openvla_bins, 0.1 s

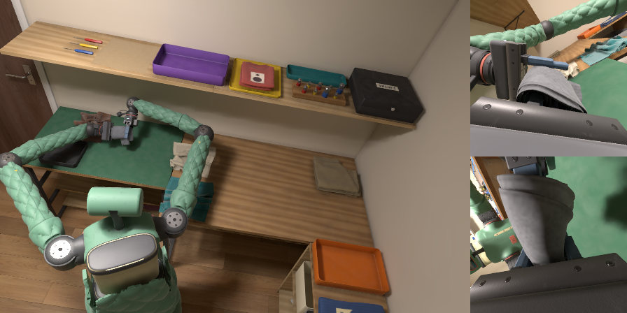R -661 -120 1893, -17 98 -5, -5 5 100, 41. L -687 -145 1893, 99 11 -3, -11 99 5, 16. Base. Camera 1547, 15 -67 -73

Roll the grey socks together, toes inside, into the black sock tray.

128 128 128 128 129 127 84 128 128 128 128 128 128 36 128 128 128
